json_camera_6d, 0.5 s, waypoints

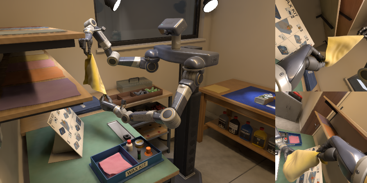R -324 -253 1273, 1 99 12, -7 12 -99, 0, tips 15 39 126, 25 50 126, 2 49 126, -10 43 56, -22 42 51. L -227 30 1338, -28 -63 72, 95 -7 31, 0, tips 15 -38 125, 24 -49 125, 6 -50 125, -10 -43 56, -22 -42 51. Base. Camera 1576, -3 -94 -35
{"right": {"position": [-0.324, -0.253, 1.273], "rotation": [0.997, -0.005, -0.073, -0.072, 0.122, -0.990], "gripper": 0.000, "thumb": [0.015, 0.039, 0.126], "index": [0.025, 0.050, 0.126], "middle": [0.002, 0.049, 0.126], "ring": [-0.010, 0.043, 0.056], "little": [-0.022, 0.042, 0.051]}, "left": {"position": [-0.227, 0.030, 1.338], "rotation": [0.141, -0.774, -0.617, 0.949, -0.073, 0.308], "gripper": 0.000, "thumb": [0.015, -0.038, 0.125], "index": [0.024, -0.049, 0.125], "middle": [0.006, -0.050, 0.125], "ring": [-0.010, -0.043, 0.056], "little": [-0.022, -0.042, 0.051]}, "base": [0.000, 0.000, 0.000]}

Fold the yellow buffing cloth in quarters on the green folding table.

{"right": {"position": [-0.323, -0.243, 1.285], "rotation": [0.993, 0.011, -0.121, -0.122, 0.122, -0.985], "gripper": 0.000, "thumb": [0.018, 0.066, 0.115], "index": [0.020, 0.038, 0.121], "middle": [0.005, 0.038, 0.120], "ring": [-0.010, 0.043, 0.056], "little": [-0.021, 0.041, 0.051]}, "left": {"position": [-0.212, 0.034, 1.313], "rotation": [0.143, -0.874, -0.465, 0.938, -0.031, 0.347], "gripper": 0.000, "thumb": [0.017, -0.056, 0.118], "index": [0.021, -0.040, 0.121], "middle": [0.006, -0.042, 0.121], "ring": [-0.010, -0.043, 0.056], "little": [-0.021, -0.042, 0.051]}, "base": [0.000, 0.000, 0.000]}
